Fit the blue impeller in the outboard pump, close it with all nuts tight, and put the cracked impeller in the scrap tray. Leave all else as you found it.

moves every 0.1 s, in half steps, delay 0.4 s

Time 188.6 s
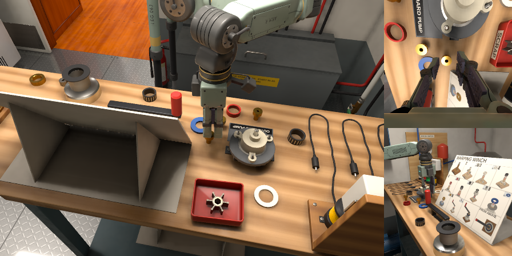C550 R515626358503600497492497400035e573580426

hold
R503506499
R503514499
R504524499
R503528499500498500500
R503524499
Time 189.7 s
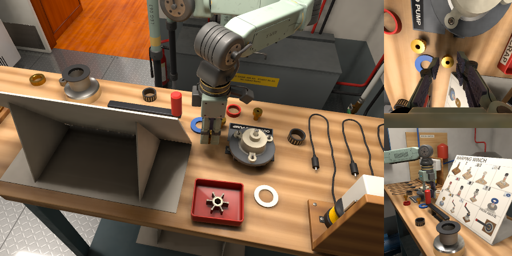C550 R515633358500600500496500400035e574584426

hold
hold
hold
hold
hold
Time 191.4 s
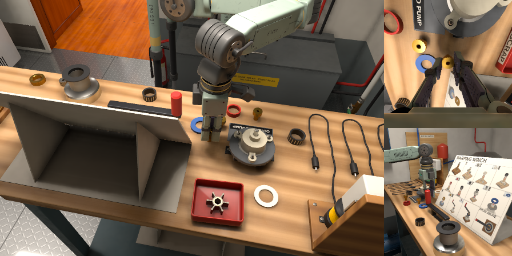C550 R516628357500600500500500400023e573580426

R568472446499432497500
R565492449499436497500
R551506460498450499500
R532510473498466499500
R514508488499484497500
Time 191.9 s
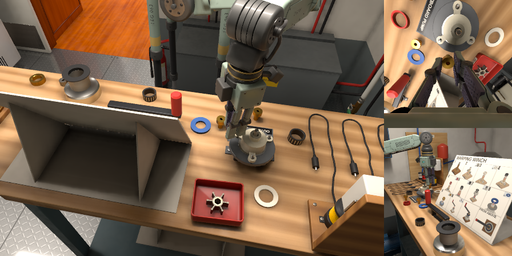C550 R529613346499600500546501411023e569572424

hold
R500500500500500500500
hold
R500502500
R500504500
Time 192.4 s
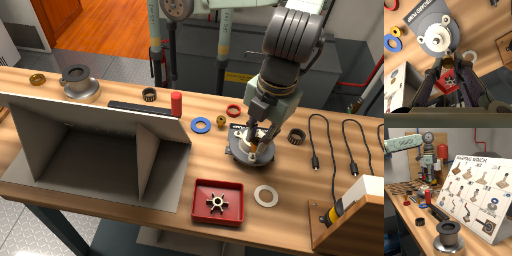C550 R539614338500600500572499431023e568571422

R500510500
R500516500
R499522502499500502500
R502524501
R502522501
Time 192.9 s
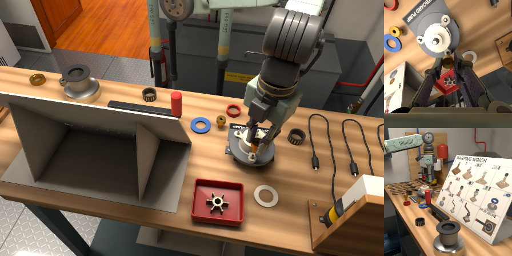C550 R539615338500600500572500431023e568572422

R500516500
R500508500500508500500
R500504500500546500500
R500504500501588498500
R500504500501612498500
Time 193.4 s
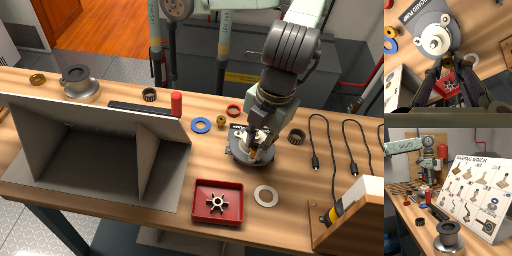C550 R539620338499600499572500431023e569574422

R500504500500616500500
R500504500500616500500e501504498
R500504500500618500500
R500504500500618500500
R502502501500618500500
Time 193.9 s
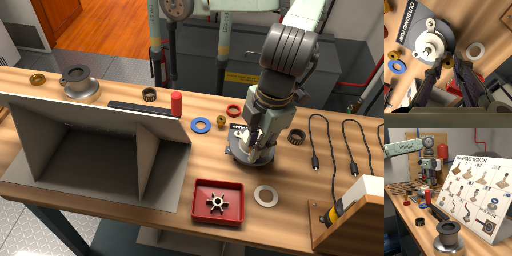C550 R539621338500600500520500402023e570578421

R500502500500618500500e499490504
R500502500501620498500
R500502500500618500500
R502502501500616500500
R502502501500614500500e499488504
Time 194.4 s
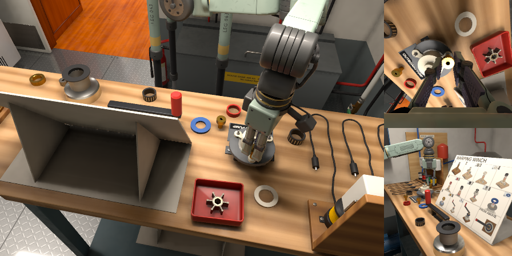C550 R539621338499600500434500425023e570579421

R502502501500612500500
R502502501500590500500
R502502501500564500510
R502502501500534500507
hold
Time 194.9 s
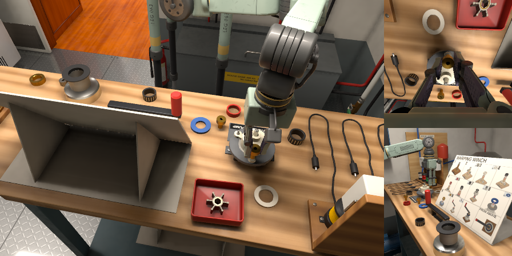C550 R539621338500600500402500519023e570578421

hold
R498498499500492500500
R498500499500458500500
R500500500500420500500
R500500500500400500500
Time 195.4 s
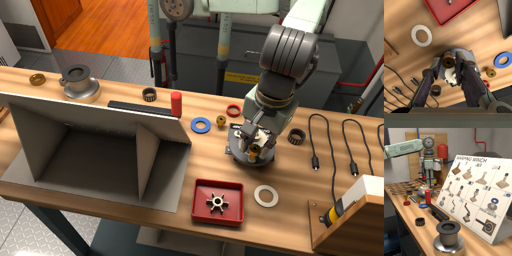C550 R539621338500600500422500563030e570578421

R500498500500396500500
R500500500500394500500
R500500500500396500500
R500500500500394500500
R500498500500394500500
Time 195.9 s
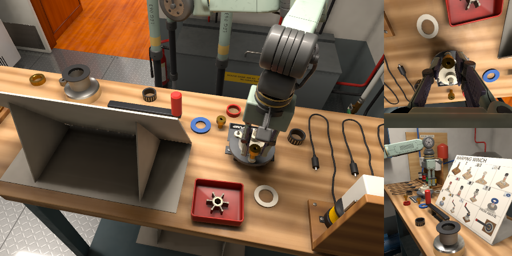C550 R539621338500600500401500513030e569575422

R500500500500396500500
R500500500500394500500
R500500500500396500500
R500498500500396500500e498496499
R500498500500394500500
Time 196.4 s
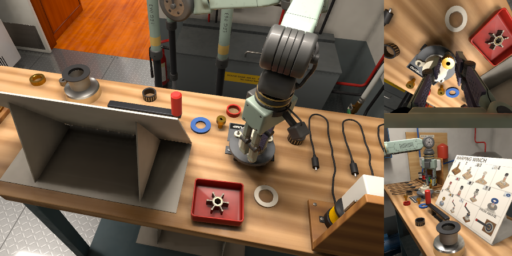C550 R539621338500600500430500428030e568570423

R499500497500392500500e497494501
R500500500500394500500
R500500500500402500500
R500500500500426500500
R500500500500456500470
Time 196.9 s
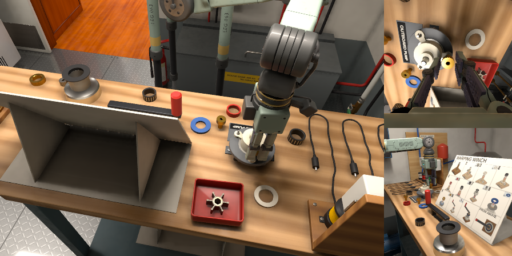C550 R539621338500600500516500401030e567566424

R500500500
hold
R501500498500506500500
R501500498500518500500
R501500498500554500500
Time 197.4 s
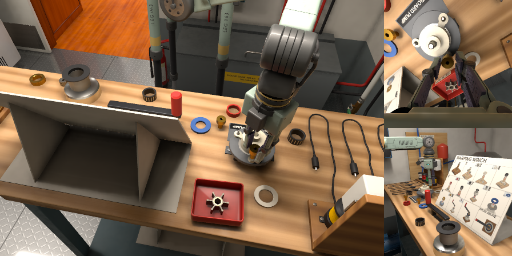C550 R539621338500600500572500430027e565563424

R501500498500592500500
R501500498499614502500
R501500498499616502500
R501500498499616502500
R501500498498616499500
